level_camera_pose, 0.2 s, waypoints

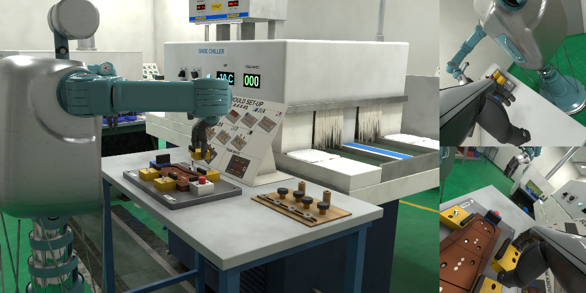R -63 338 1367, 0 100 -1, -37 1 93, 47, tips 16 15 124, 21 77 125, 4 77 125. L -431 289 1634, 0 100 0, -40 0 92, 64, tips 15 -7 124, 21 -87 126, 4 -86 125. Base. Camera 442, 0 23 97, 100 -1 0
R484584592500600499463501593047t500500500i500500500m500500500 L392572659500600500460500592064t500500500i500500500m500500500 B500500500

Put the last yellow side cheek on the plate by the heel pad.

R478585601500600500447500585032t500514498i500491499m500494499 L392572658500600500460500592065
